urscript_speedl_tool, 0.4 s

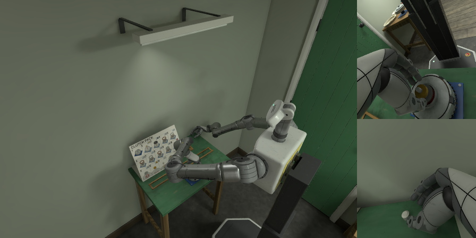R 131 1344 1508, -71 60 -36, -44 1 90, 32, tips 15 27 134, 26 75 135, 7 75 135, -11 44 71. L 106 1276 1056, 2 100 0, -97 2 25, 36, tips 14 -24 134, 26 -77 135, 7 -77 135, -11 -43 71. Camera 1377, -1 61 80, 100 1 0

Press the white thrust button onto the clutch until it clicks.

speedl(in_tool([0.001, 0.000, 0.001, 0.00, 0.00, 0.00]), a=5) # right
rq_move(176) # right
set_thumb([0.000, 0.000, 0.000]) # right
set_index([0.000, 0.000, 0.000]) # right
set_middle([0.000, 0.000, 0.000]) # right
set_ring([0.000, 0.000, 0.000]) # right
speedl(in_tool([0.001, -0.001, -0.029, 0.00, 0.00, 0.00]), a=5) # left
rq_move(165) # left
set_thumb([0.000, 0.000, 0.000]) # left
set_index([0.000, 0.000, 0.000]) # left
set_middle([0.000, 0.000, 0.000]) # left
set_ring([0.000, 0.000, 0.000]) # left
